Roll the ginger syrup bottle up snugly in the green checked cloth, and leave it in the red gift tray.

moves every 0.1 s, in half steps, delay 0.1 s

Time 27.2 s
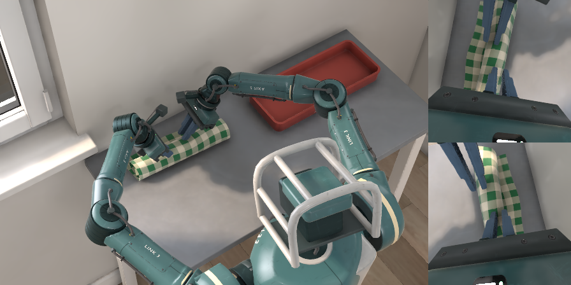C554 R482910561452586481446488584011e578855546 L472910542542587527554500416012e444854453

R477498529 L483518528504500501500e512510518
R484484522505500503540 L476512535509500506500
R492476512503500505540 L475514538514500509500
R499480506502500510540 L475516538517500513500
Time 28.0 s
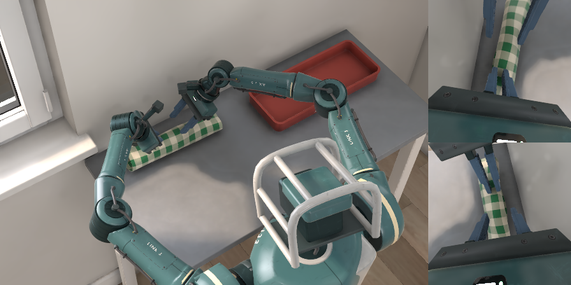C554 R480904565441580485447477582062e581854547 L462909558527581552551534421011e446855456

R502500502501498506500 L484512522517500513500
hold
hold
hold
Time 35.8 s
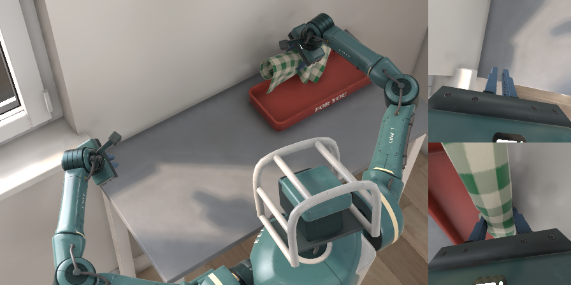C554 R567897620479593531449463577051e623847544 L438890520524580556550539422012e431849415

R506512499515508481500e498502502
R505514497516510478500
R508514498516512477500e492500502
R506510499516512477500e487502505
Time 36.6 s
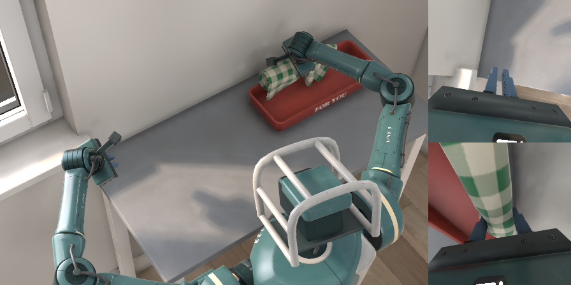C554 R569902620508588547448463577051e620847545 L438890520524580555550539422012e431849415

hold
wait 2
R500496498
R502496498
R501496496
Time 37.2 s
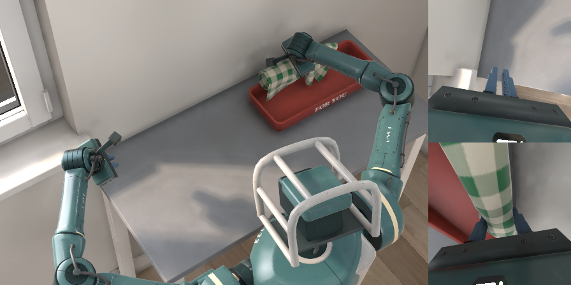C554 R569902620507588548448462577051e621847545 L438890520524580555550539422012e431849415

hold
hold
hold
R503522493e507520505
R509546486498500498500e515532505
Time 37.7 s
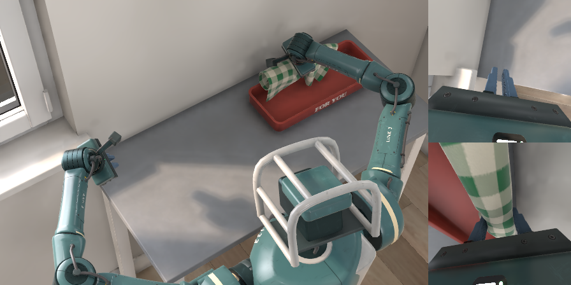C554 R569902620507588548448462577051e622848545 L438890520524580556550539423012e431849415

R517550474491500494500
R522534465486500489500
R526524458481500485500
R528520458478500484500
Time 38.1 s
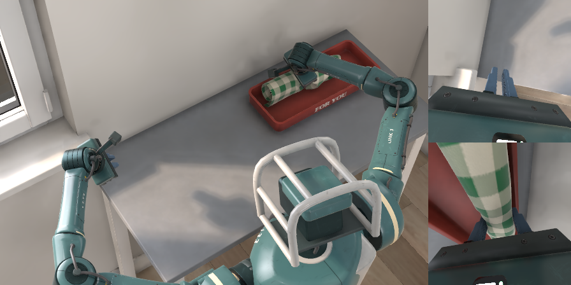C554 R573913614512591540447472580051e624852545 L438890520524580556550539423012e431849415

R528520464478500484500
R522522467479500486500
R515524475479500486500
R511524482481500485500
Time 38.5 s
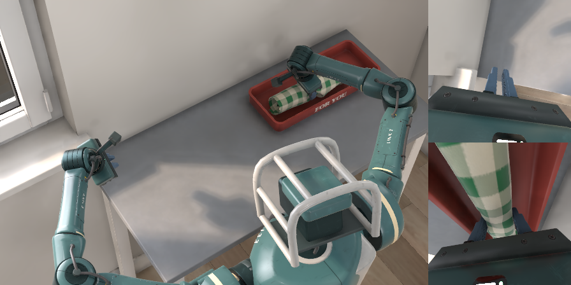C554 R578918606522594525445491583051e622853546 L438890520524580556550539423012e431849415

R506516491
hold
hold
hold
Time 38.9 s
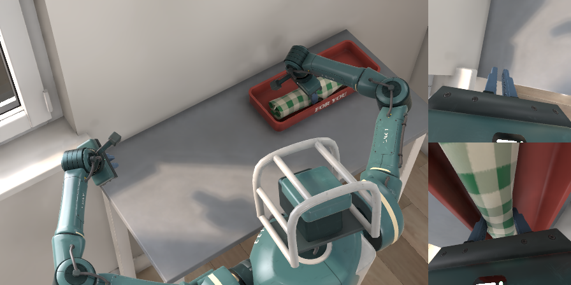C554 R579919605527594520444498583051e620853547 L438890520524580556550539423012e431849415

R504506497
R505504497496500499510
R504502499
hold
hold
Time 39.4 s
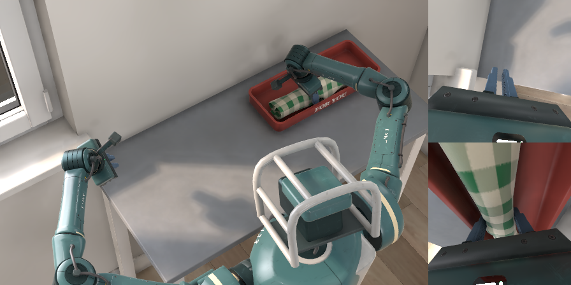C554 R579919604527595518444500583061e620853547 L438890520524580556550539423012e431849415

R498494498
R490464492
R481432485
R484418479
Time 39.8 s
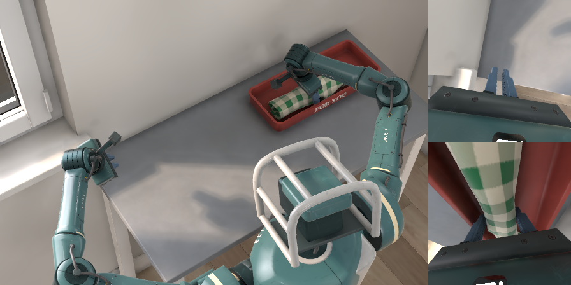C554 R577912603527595518444500583061e620850546 L438890520524580556550539423012e431849415

R497420474500502500506e509462486
R521428461
R543434449500500498507
R558438442
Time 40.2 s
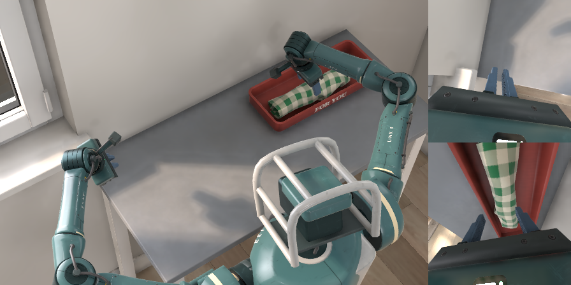C554 R581896594527595518444500583071e627844542 L438890520524580556550539422012e431849415

R563438439500500500504
R565440436
R562444441
R539466462
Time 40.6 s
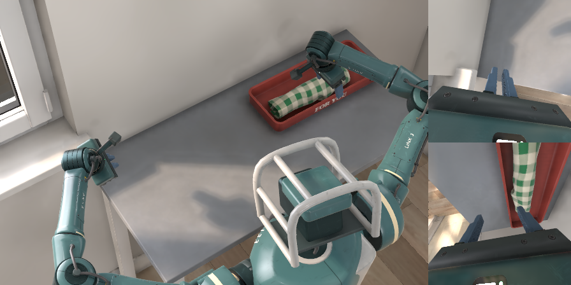C554 R594883581526595519444499583075e642845534 L438890520524580556550539422012e431849415

R514488487
hold
hold
hold
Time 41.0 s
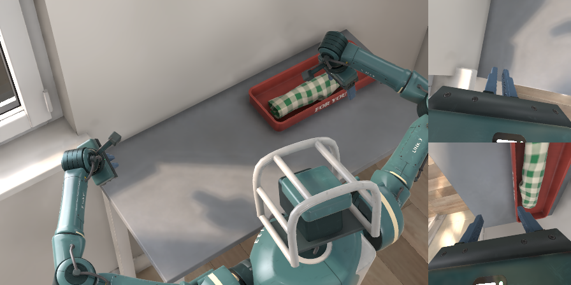C554 R596881579527595518444500583075e644846533 L438890520524580556550539423012e431849415

hold
hold
R500502502
hold
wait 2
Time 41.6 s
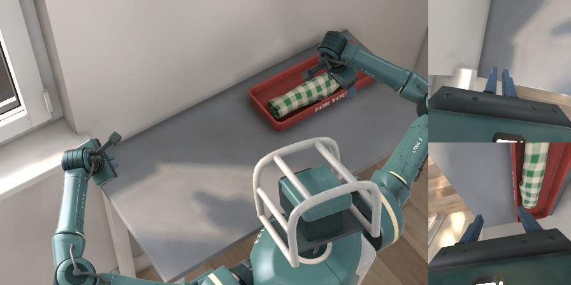C554 R596881580527595518444500583075e644846534 L438890520524580556550539423012e431849415

hold
hold
hold
hold
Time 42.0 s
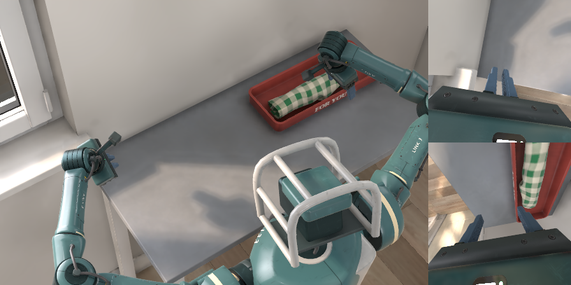C554 R596881580527595518444500583075e644846534 L438890520524580556550539423012e431849415

hold
hold
hold
hold
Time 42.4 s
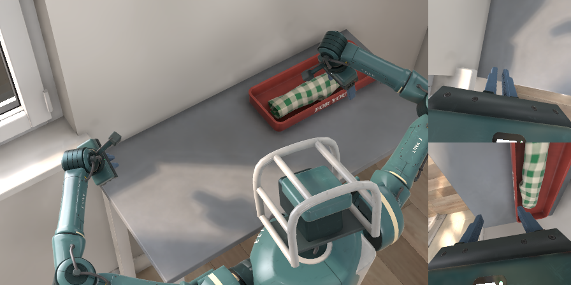C554 R596881580527595518444500583075e644846534 L438890520524580556550539423012e431849415

done
